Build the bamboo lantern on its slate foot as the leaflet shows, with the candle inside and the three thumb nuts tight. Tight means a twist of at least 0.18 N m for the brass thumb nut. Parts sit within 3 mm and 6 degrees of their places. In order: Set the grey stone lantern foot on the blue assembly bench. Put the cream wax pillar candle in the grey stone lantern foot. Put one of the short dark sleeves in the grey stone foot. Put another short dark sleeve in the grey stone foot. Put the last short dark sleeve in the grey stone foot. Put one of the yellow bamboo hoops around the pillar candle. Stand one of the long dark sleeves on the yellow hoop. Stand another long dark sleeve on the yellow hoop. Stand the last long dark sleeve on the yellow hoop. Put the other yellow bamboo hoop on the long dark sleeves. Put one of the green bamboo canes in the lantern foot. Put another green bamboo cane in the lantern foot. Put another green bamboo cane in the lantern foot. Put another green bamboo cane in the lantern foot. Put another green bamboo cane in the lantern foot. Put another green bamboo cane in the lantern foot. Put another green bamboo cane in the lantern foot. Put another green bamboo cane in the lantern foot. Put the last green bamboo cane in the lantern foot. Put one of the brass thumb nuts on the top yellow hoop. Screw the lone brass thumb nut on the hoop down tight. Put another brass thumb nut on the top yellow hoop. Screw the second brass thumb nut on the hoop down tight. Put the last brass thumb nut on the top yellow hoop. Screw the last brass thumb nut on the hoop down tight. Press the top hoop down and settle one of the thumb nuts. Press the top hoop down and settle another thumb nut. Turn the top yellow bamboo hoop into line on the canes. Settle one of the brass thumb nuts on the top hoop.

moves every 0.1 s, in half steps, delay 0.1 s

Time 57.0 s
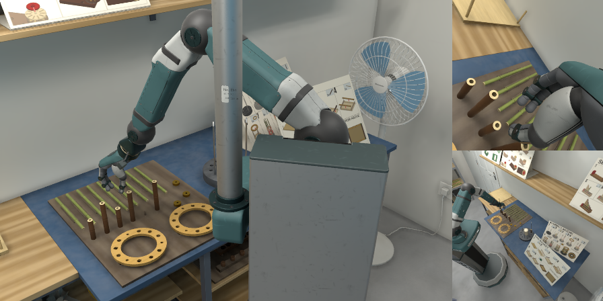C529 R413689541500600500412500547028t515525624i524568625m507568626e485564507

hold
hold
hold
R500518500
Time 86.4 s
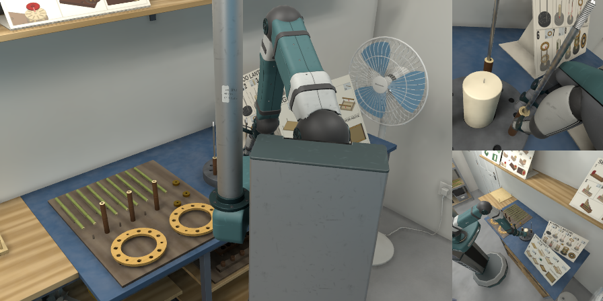C529 R513701612465593509524500597007t515536625i524558626m506559626e533571547

hold
Rt501504499i499498499m500498499
Rt500501500i500499500m500499500
Rt500499500i500501500m500501500
Rt500497500i500503500m500503500
Rt500495500i500505500m500506500
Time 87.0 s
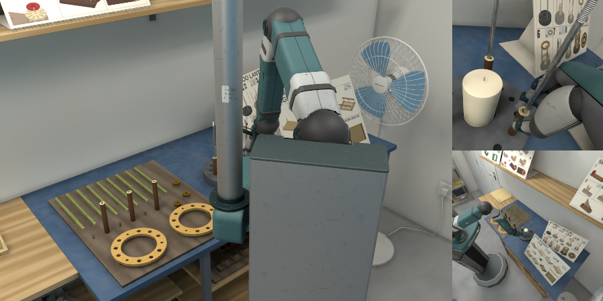C529 R513701612465593509524500597009t515535625i524558626m506559626e533571547

Rt500490499i500510499m500511499
Rt500492499i500508500m500507500
Rt500496499i500504500m500503500
hold
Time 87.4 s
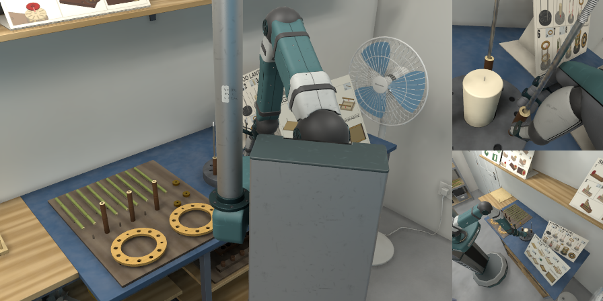C529 R513701612465593509524500597026t515527625i524567625m506568625e533571547

hold
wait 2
R500480500
R500460500
R500440498
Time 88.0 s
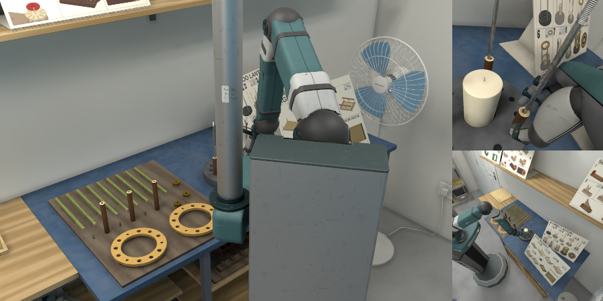C529 R513700612465593509524500597026t515526624i524567626m506568625e533570546

R500426498
R500408500
R500394500
R500386500
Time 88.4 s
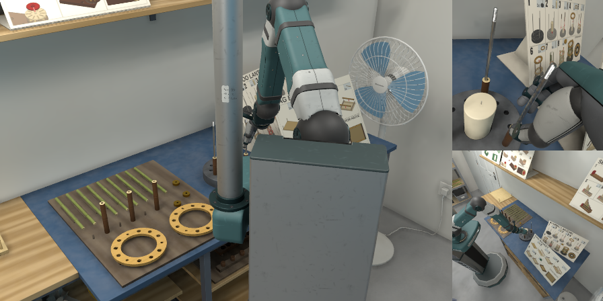C529 R513684612465593509524500597026t515526624i524567626m506568625e535558539

R498384500
R500386494500498498500
R501394488500492494500
R503430474499484486500
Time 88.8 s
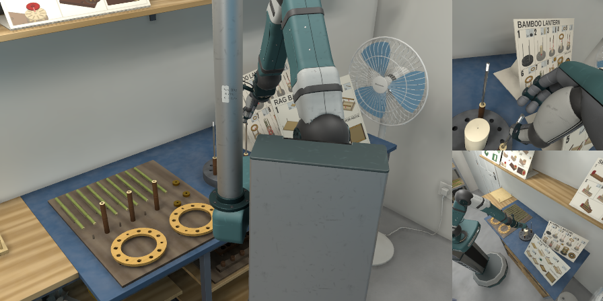C529 R513660611466594509524499597026t515526624i524567626m506568625e538543524

R506476460497476480500
R506524454497472476500
R508556454499470476500
R508574454499470476500
